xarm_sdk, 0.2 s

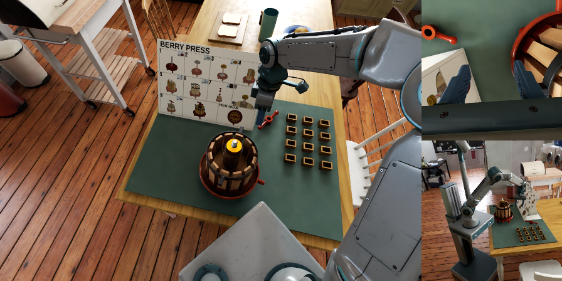R 346 419 212, -5 -11 -99, -85 -52 10, 56. Base. Head 52 61. Camera -36 202 763, 30 38 -87, 79 -61 0
arm.set_servo_cartesian([345.8, 419.2, 211.7, 174.1, -3.9, -57.9])
arm.set_gripper_position(432)
base.move(0.0, 0.0, 0.0)
head.move(52.2, 60.9)

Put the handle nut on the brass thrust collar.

arm.set_servo_cartesian([384.2, 429.5, 180.6, 175.6, -1.9, -48.5])
base.move(0.1, 0.0, 0.0)
